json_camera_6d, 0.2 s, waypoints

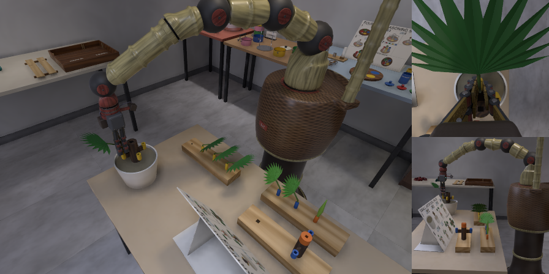R -335 46 921, -2 78 63, -65 -49 58, 12. Camera 827, 0 -77 -64
{"arm": {"position": [-0.335, 0.046, 0.921], "rotation": [-0.760, 0.398, -0.514, -0.650, -0.486, 0.585], "gripper": 0.012}}

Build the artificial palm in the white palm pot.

{"arm": {"position": [-0.335, 0.047, 0.921], "rotation": [-0.760, 0.399, -0.513, -0.650, -0.485, 0.585], "gripper": 0.026}}
